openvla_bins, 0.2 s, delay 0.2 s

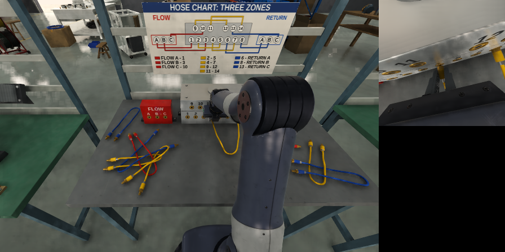R 123 -38 803, 0 32 95, 100 0 0, 15. Base. Head 0 44. Camera 585, 0 -72 -69

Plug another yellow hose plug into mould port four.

128 129 127 128 128 128 0 128 128 128 128 128
